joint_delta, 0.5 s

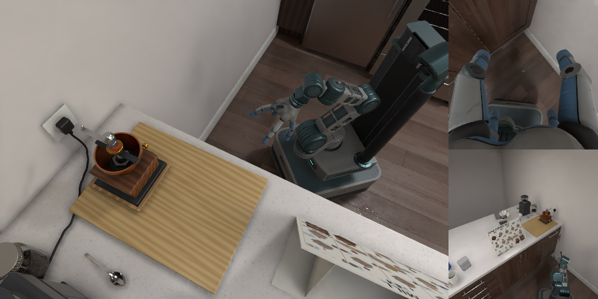R joints -18 16 -50 121 24 81 104, 415 10 685, 47 -5 -88, -53 -81 -24, 160, tips 0 -93 158, 94 0 158, 0 93 158, -94 0 158. Torso joints 82. Base. Camera 790 640 1699, -13 -48 -87, -97 25 1

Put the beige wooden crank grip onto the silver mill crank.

R497515508482492511498500i500500500m500500500r500500500 T447
